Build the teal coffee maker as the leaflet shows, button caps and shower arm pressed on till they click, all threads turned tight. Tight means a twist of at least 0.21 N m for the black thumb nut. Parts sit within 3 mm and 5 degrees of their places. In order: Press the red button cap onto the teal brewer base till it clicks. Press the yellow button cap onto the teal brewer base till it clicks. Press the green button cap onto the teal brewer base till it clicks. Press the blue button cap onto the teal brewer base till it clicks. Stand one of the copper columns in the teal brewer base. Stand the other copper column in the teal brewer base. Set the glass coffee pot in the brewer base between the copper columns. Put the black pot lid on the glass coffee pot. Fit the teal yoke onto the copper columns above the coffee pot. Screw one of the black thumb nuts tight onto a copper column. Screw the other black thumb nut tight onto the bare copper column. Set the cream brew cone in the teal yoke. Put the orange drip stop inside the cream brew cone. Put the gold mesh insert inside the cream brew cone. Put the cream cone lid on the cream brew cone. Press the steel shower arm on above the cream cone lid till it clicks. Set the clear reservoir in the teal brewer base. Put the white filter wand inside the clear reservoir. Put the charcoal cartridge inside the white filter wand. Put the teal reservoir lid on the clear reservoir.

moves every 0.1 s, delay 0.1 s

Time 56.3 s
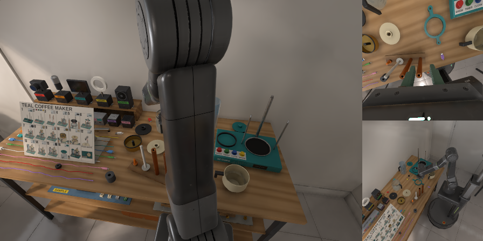C541 R490636374501600500592500462036e499514307

R484506481
R492503491
R498501497
hold
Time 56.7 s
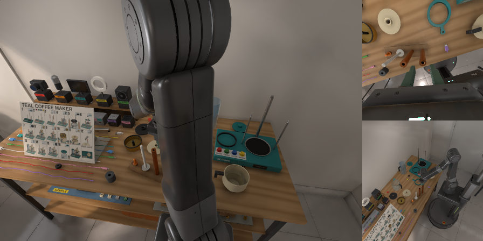C541 R482639365500600500592500462036e498513303

hold
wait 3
R501500500
hold
hold
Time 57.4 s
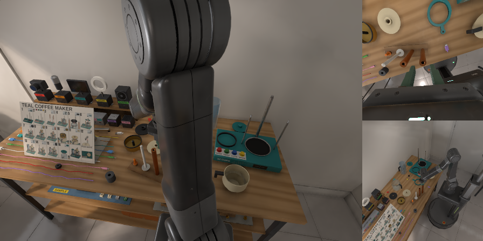C541 R482639365500600500592500462036e498513303

R501518500
R501535500
R500537501
R500529500
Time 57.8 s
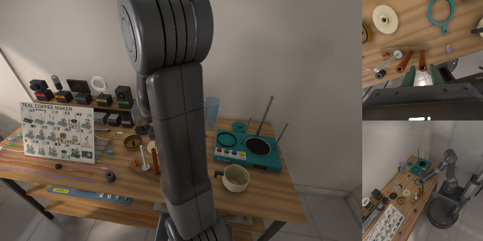C541 R483649365500600500592500462036e494515310

R501516499
hold
hold
R500499499500500500464
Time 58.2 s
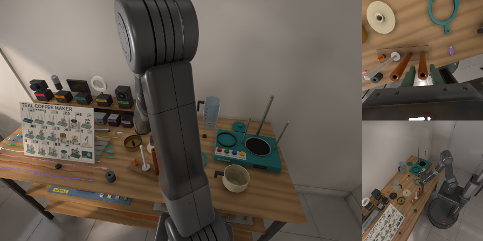C541 R483655365500600500592500462036e491518317

hold
hold
R501500500
hold
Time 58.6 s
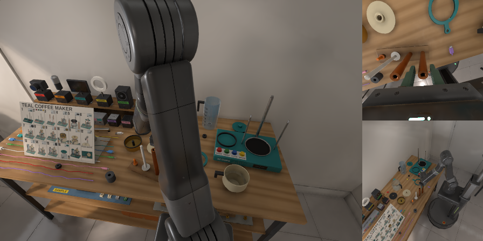C541 R483655365500600500592500462026e491518317

hold
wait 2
R501491499
R501481499
R500477499
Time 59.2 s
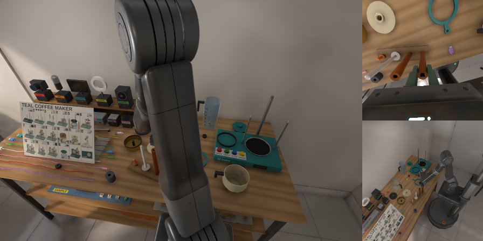C541 R483654365500600500592500462022e491517315

R503477500
R515477504
R529476507500499501500
R540478510
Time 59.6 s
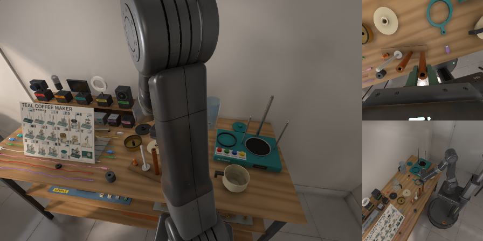C541 R485644366500600500592500462022e497514307

R547479512500498499500
R549480513500498499500
R549481513500498499500
R550481513
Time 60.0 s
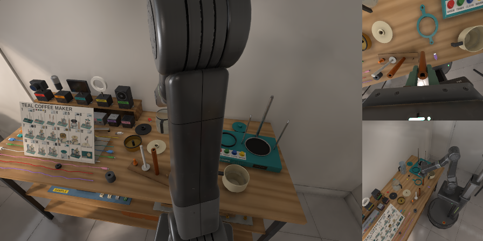C541 R504634371499600500593501464022e504513303

R550481512500498499500
R550481512
R550481513500499499500
R550481513500498499500
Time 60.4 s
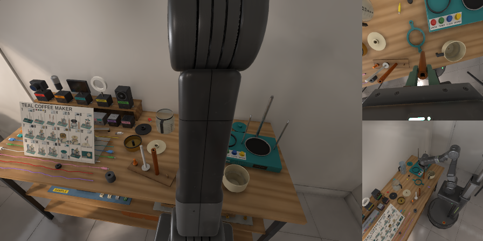C541 R526626377499600499594500466022e509513304

R549481513
R549480513500498500500
R549480513
R549481513501499499500
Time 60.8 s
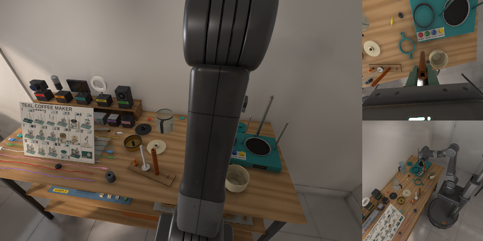C541 R548617384499600499595501469022e515514310

R549481512501498499500
R548480512500498499500
R548481512
R548481512500498500500
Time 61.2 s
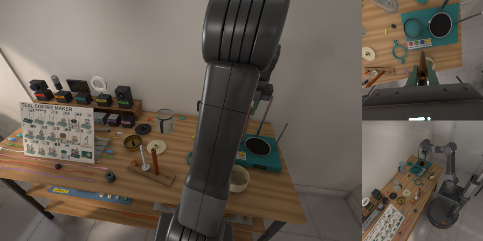C541 R569609390500600500596500471022e523517317

R548480512
R548480512500499499500
R548481512500498499500
R548481512
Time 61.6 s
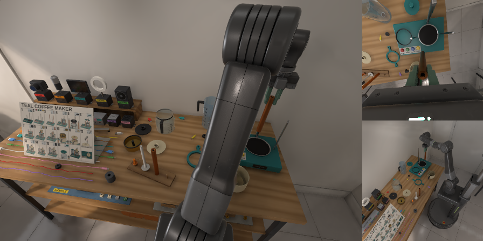C541 R591600396499600499596500473022e533523326

R548481512501498499500
R547482512
R545483511500499500500
R536488509500499500500
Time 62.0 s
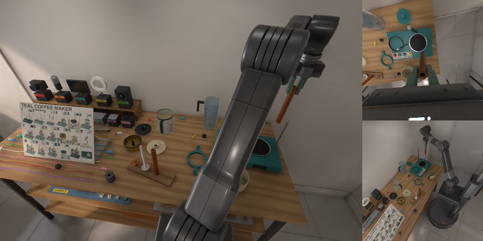C541 R615591403500600500597500476022e551538340

R526493506
R512496503
R502498500
hold
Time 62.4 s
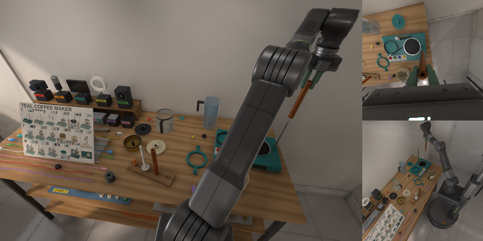C541 R625589405499600500597500477022e556545344

hold
R499499499500499500500
hold
R498504499
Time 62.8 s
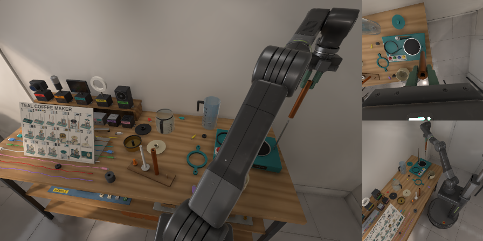C541 R625589405500600500597500478022e557545344

R497513499
R497518499
R498518499
R499523499
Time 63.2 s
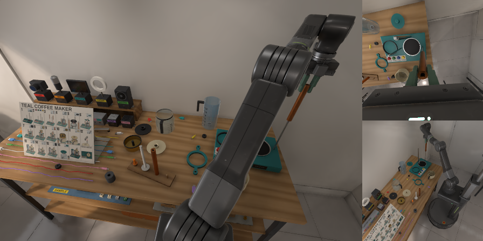C541 R625595405500600499598500478022e556544344

R499532498
R499538498
R498540499
R498541499
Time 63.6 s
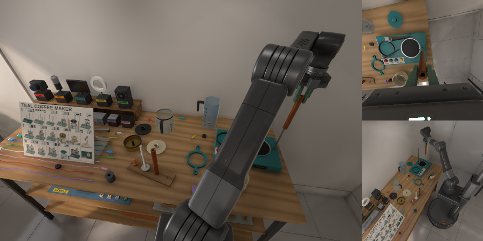C541 R625609405500600500598500478022e556543343

R499541499
R499541499
R498541499
R498539499
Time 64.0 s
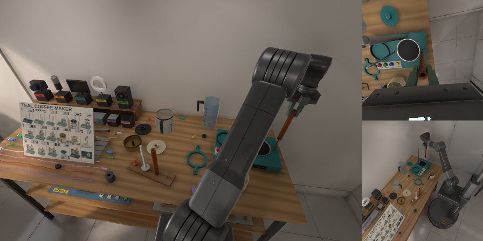C541 R625628405500600499598500478022e558546345

R499536499
R499528499
R499518499
R498509499
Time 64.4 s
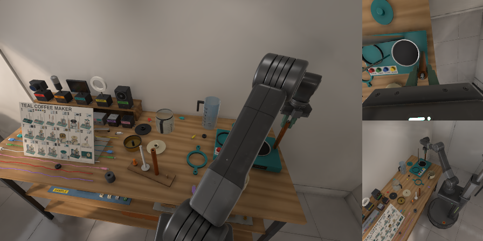C541 R625644405500600499598500478022e560550348

hold
hold
hold
R499500499500500500511
hold
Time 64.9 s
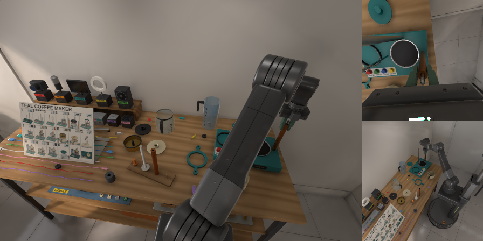C541 R625646405500600500598500478022e560551349

hold
hold
hold
hold
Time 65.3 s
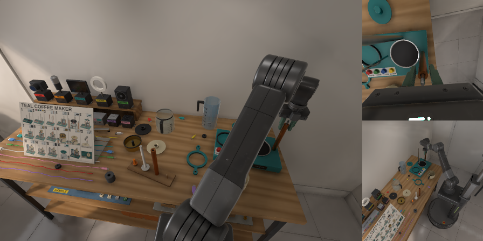C541 R624647405500600500598500478033e560551349

hold
hold
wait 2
R498498499
hold
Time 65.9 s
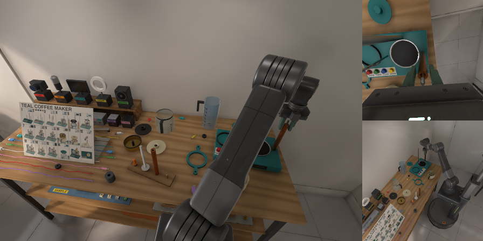C541 R625647405500600500598500478033e560551349

R498498499
hold
hold
hold
R499486499
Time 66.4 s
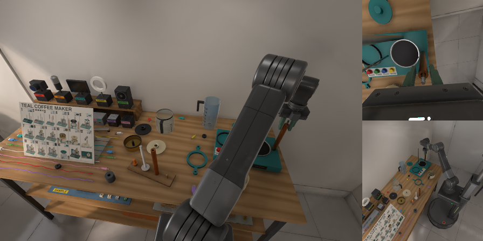C541 R624646405500600500598500478033e560551349

R499472499
R499464499
R496465498500500500504
R482471496
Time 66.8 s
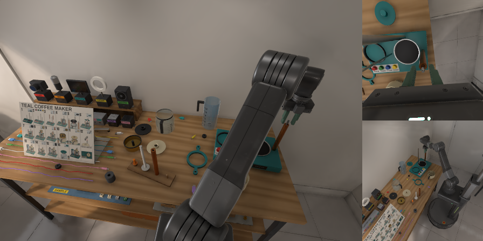C541 R624634405500600500598500478033e558548347

R464481492
R452491490500499500500
R447499489
R446503489500499500500
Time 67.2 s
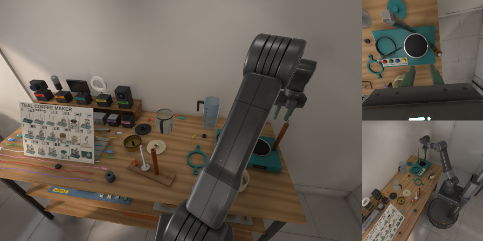C541 R608628402500600500598500479037e549537341

R446503488
R446503488500499501500
R446503488
R446504488500499500500
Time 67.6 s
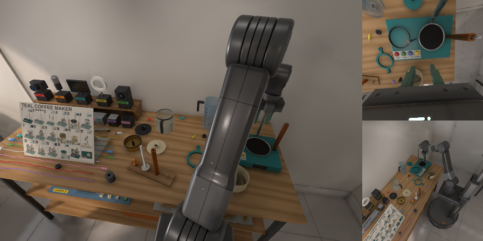C541 R585630396500600500598500480037e536527333

R445503488
R445503488500499501500
R446503489
R447504489500499500500
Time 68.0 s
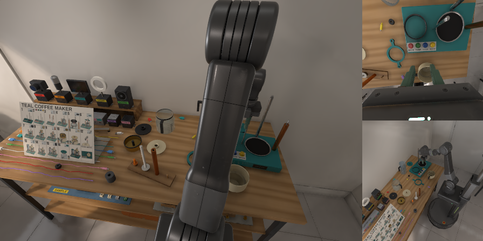C541 R561632391500600500598500481037e524521326

R446504488
R446503488500499501500
R447503488
R447504488500499501500
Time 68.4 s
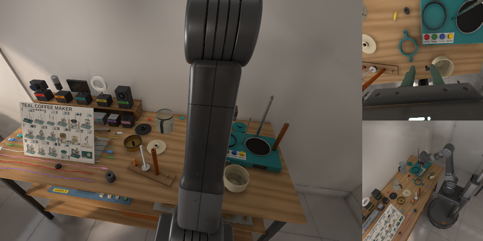C541 R537633386500600500598500483037e514517319

R446504489
R446503489500499500500
R447503489
R447504488500499501500
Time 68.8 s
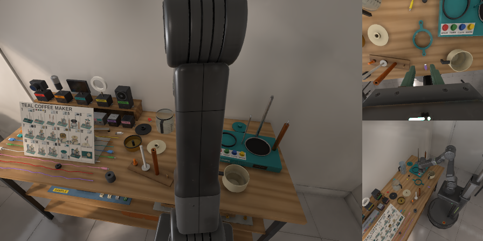C541 R514635381501600500599499484037e506515312

R447504489
R447504489500499501500
R447504489499498501500
R447503489
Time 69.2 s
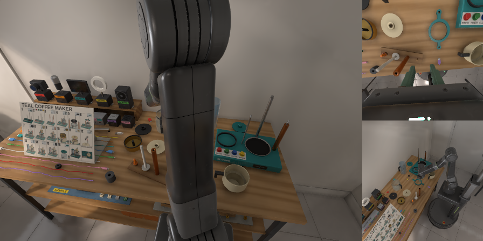C541 R490637375501600500599499485037e500514309

R449503490500499501500
R459503492
R472502495
R486501498
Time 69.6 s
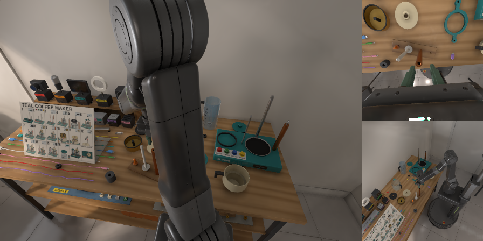C541 R471639371500600500599500487037e493515308

R496500499
hold
hold
hold
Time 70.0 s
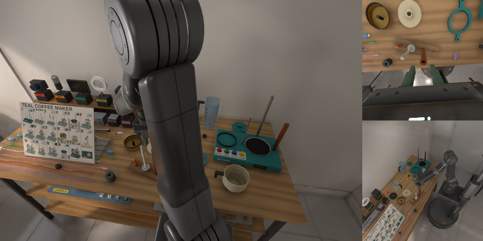C541 R468639370500600500599500487037e491515309

hold
R502500501
hold
hold
hold
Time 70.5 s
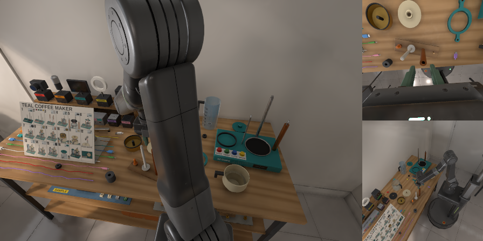C541 R468639371500600500599500487037e491516309

R502517499
R502535499
R502537500
R501529500
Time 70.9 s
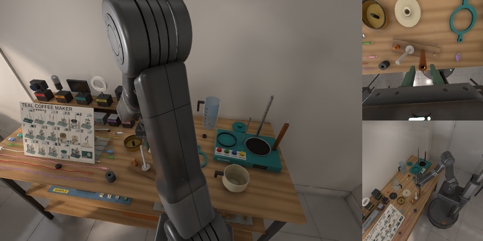C541 R469649371500600500599500487037e488518314

R501516499
hold
hold
R501499499501500500464
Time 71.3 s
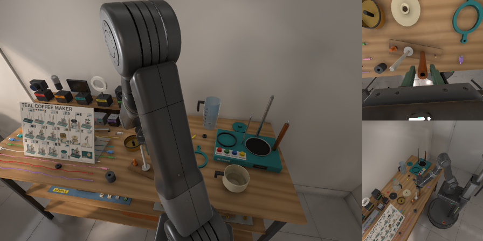C541 R469655371500600500599500487037e484521320

hold
hold
hold
hold
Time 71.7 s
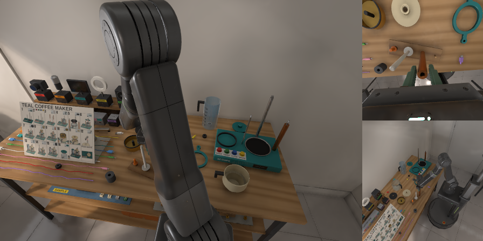C541 R469655371500600500599500487021e484520320

hold
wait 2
R500490500
R500481500
R501477499
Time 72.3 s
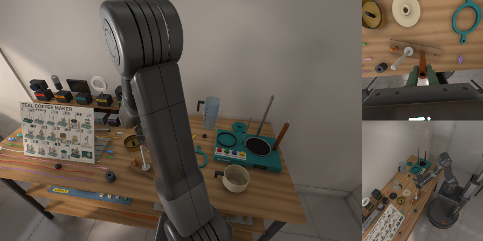C541 R469652371500600500599500487021e485520318

R504477499
R515476504
R527475510
R538475513500501500500
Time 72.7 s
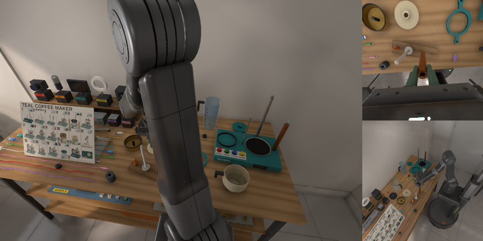C541 R473642372500600500599500487021e491516312

R545476515
R547477516500501499500
R547477517500501499500
R547477517
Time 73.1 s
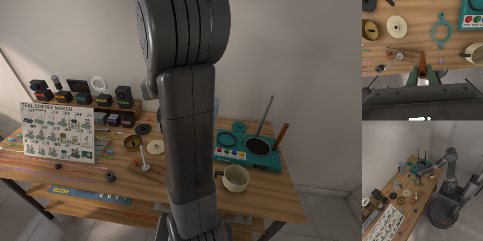C541 R492631380500600500599500485021e499514308

R547477516500501499500
R547477516500502499500
R547477517
R547477517500501500500
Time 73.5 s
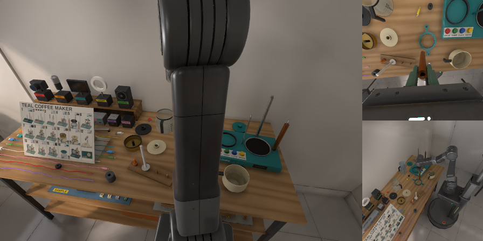C541 R513621387500600500599500483021e505514308

R546477516
R546477516501501499500
R547477516
R547477516500501500500
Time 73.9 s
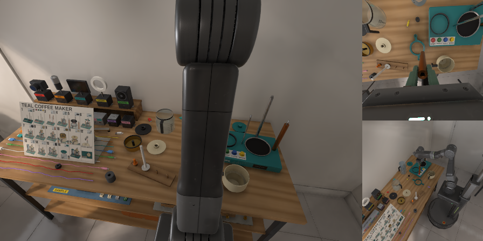C541 R536610396500600501598500482021e512515314

R546477517500502500500
R546477516
R546477515500501499500
R546477516
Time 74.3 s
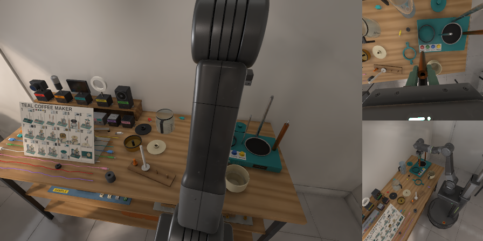C541 R554601403499600500598501480021e517518320

R545477516
R545479516501501500500
R544481515501502500500
R536487512
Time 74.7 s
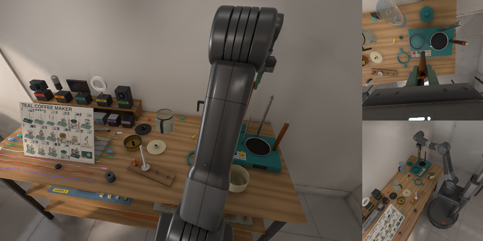C541 R574592411499600501598501479021e526523330

R525493508
R512496503
hold
hold
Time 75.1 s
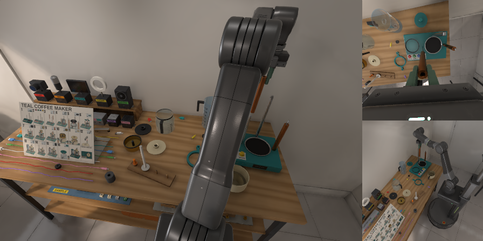C541 R584589414499600501598501478021e532528336

hold
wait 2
R498499499
R497499499
hold
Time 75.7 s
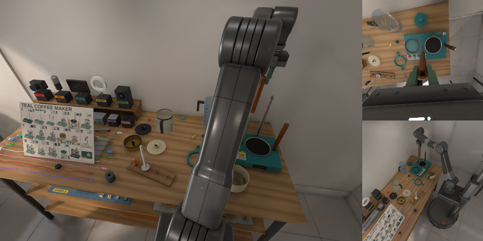C541 R583589414500600501598501478021e532528337

hold
hold
R500508499
R500517499500501499500
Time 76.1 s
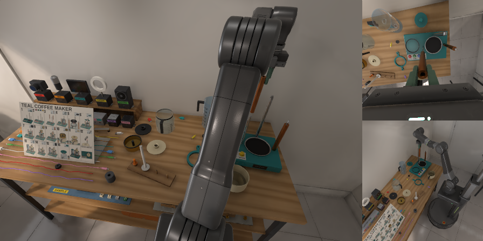C541 R583589414500600501598500478021e532528336

R500520499
R499520499
R499527499
R499536499
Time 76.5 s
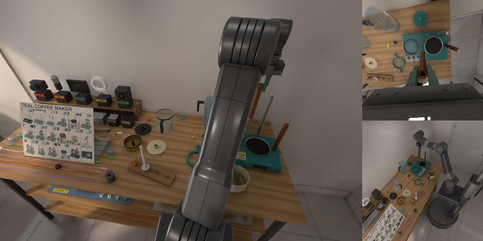C541 R583599414501600501597500477021e532529337

R499541499
R499541499
R499541498
R499541498
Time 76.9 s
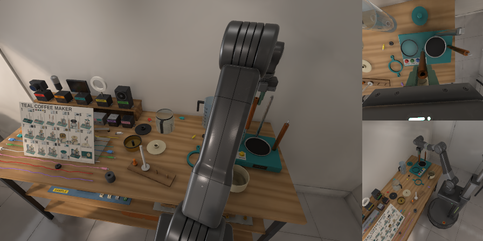C541 R583618414500600501597500477021e533531340

R499541499
R499540499
R499538499
R499533499
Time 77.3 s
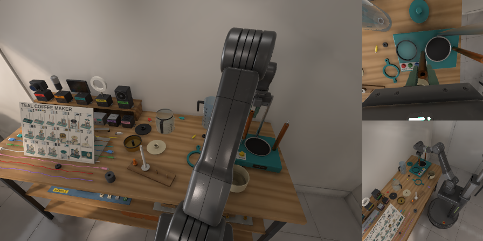C541 R583636414500600501597500477021e536535345

R499524499
R499514498
R499505498
hold
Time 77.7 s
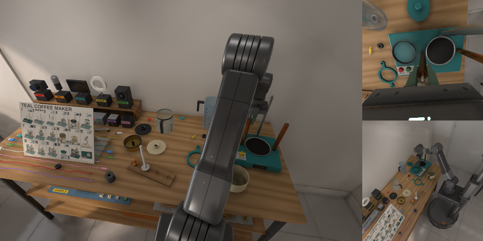C541 R583646414500600501597500477021e537539349

hold
R499500498500500500511
hold
hold
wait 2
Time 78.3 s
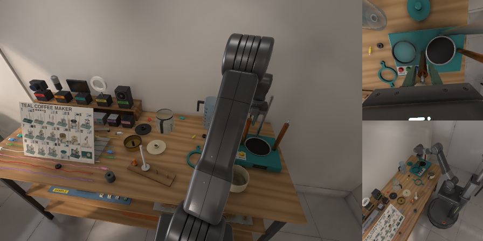C541 R583646414500600501597500477032e537539349

R499498500
hold
hold
hold
R499486499
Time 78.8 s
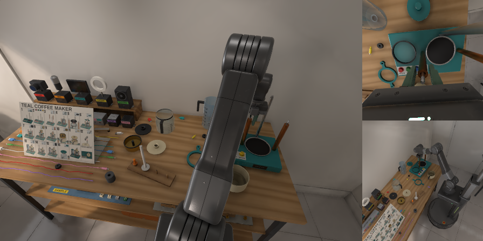C541 R583646414500600501597500477032e537539349

R499472499
R499465499
R497465500500500500504
R482472503
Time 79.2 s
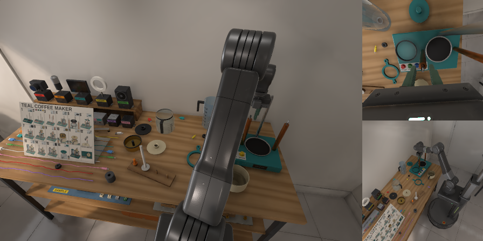C541 R583635414501600501597500477032e536536346

R464483507499499500500
R453496510
R450506510500499500500
R449511510
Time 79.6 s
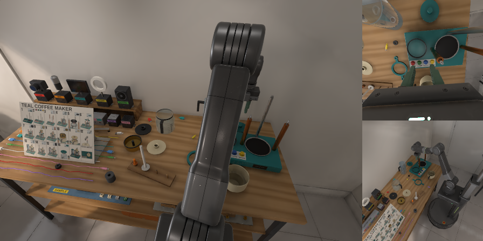C541 R567629418501600500598499478036e529532343

R449513510500499500500
R449514510
R450514510500499501500
R450513510500498501500
